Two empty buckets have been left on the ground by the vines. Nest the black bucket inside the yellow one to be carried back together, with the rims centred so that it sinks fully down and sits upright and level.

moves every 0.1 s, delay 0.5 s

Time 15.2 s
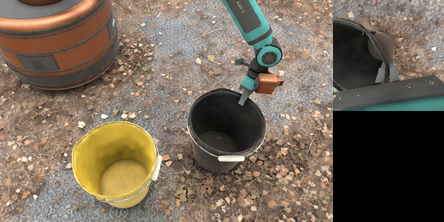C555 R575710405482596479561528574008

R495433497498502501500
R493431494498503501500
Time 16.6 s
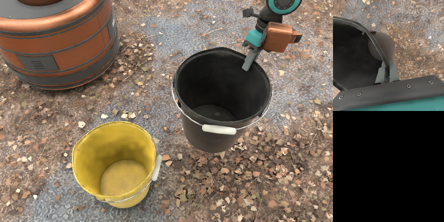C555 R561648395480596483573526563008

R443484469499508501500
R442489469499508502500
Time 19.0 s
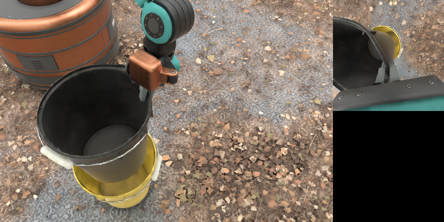C555 R486639355474596490590528533008

R499559501
R499558501
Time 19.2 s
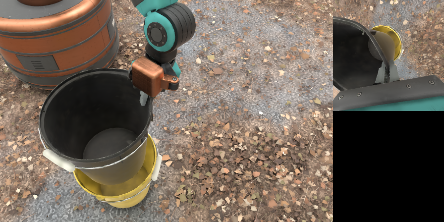C555 R486646355472596490590530533008

R499554501
R499547501
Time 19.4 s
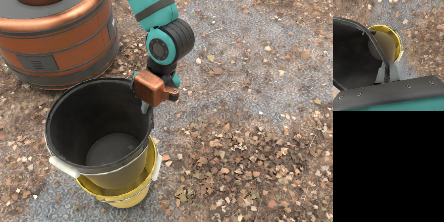C555 R486656355472596490590529533008

R499539501
R500530500
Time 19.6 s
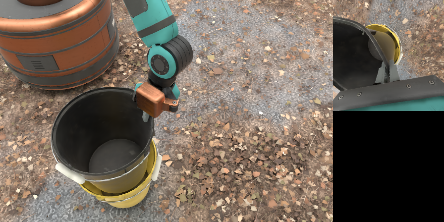C555 R486667355472596490590529533008

R500523500
R500517500
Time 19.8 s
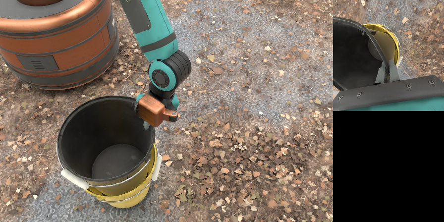C555 R486678355472596490590529533008

R500513500
R499509500
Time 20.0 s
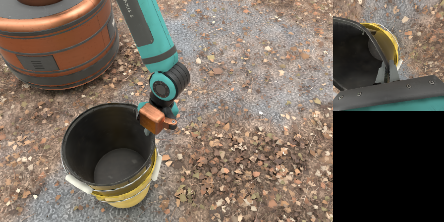C555 R486686355472596490590529533008

R499506501
R499503501
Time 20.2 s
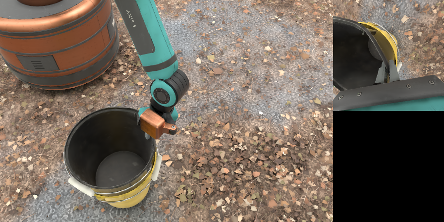C555 R486691355472596490590530533008

hold
hold
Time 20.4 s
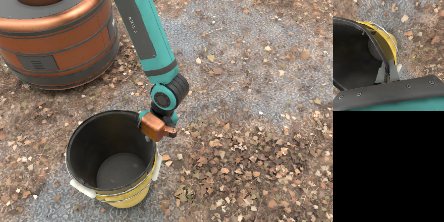C555 R486694355472596490590529533008

R500499500500500500540
R500498500
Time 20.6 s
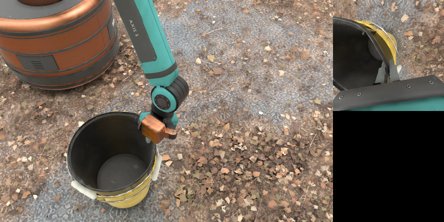C555 R486696355472596490590530533008

R500497500
R500494501
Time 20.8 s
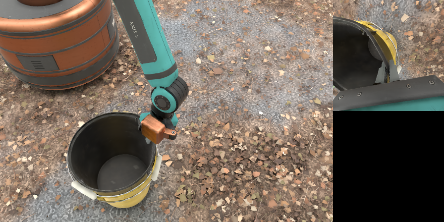C555 R486696355472596490590530533008

R502489502
R504480502
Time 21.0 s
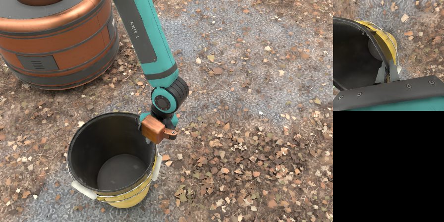C555 R486696355472596490590530533023

R508468503
R510456503
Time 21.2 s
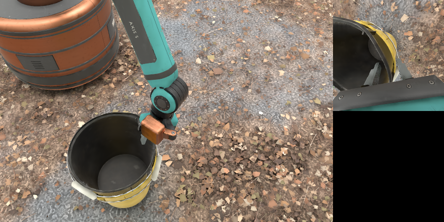C555 R486696355472596490590529533048

R510446504
R508442504
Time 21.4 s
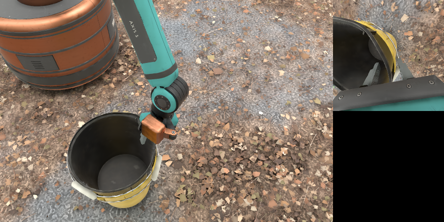C555 R487695355472596490590530533048

R506445503
R504452501
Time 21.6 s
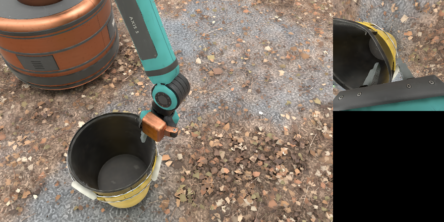C555 R488690355472596490590530533048

R502464500
R500474500
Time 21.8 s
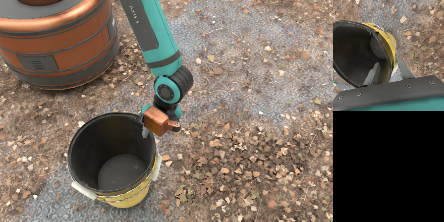C555 R490682356472595490590530533048

R500485500
hold
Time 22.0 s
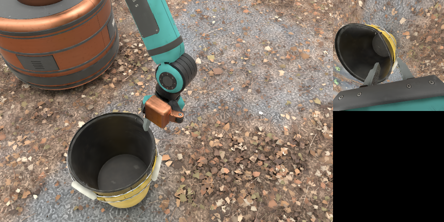C555 R491672357472596490590530533048

hold
R499499501
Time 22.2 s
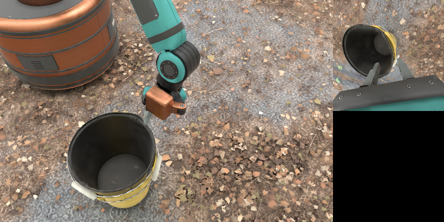C555 R491664357472596490590530533048

hold
hold
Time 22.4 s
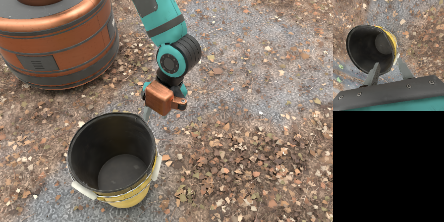C555 R491661357472596490590530533048

hold
hold
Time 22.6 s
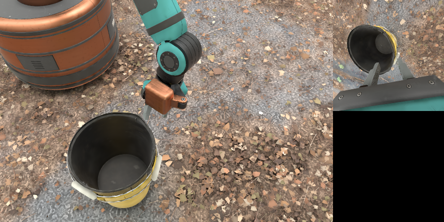C555 R492661357472596490590530533048

hold
hold
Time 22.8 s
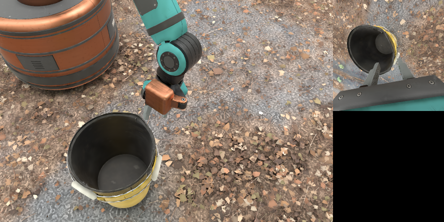C555 R491661357472596490590530533048

hold
hold
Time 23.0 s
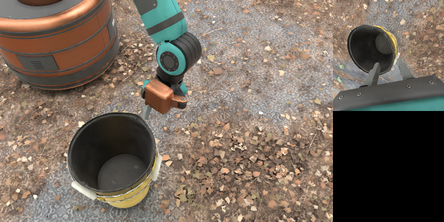C555 R491661357472596490590530533048

hold
hold
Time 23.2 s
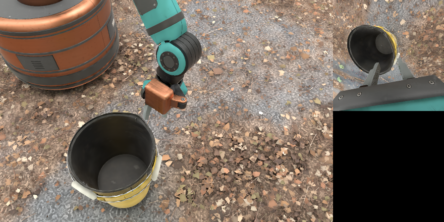C555 R491661357472596490590530533048

hold
hold
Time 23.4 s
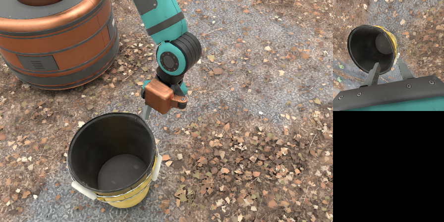C555 R491661357472596490590530533048

hold
hold
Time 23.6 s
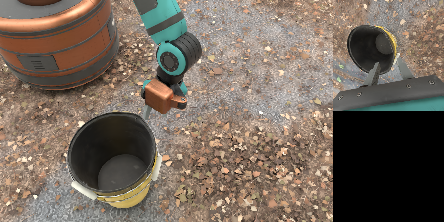C555 R491661357472596490590530533048

hold
hold
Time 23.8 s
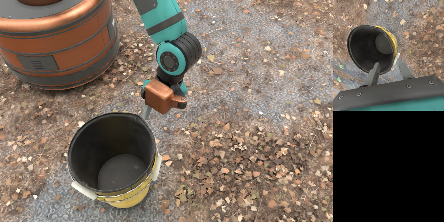C555 R491661357472596490590530533048

hold
hold
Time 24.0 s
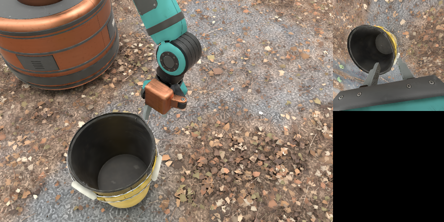C555 R491661357472596490590530533048

done
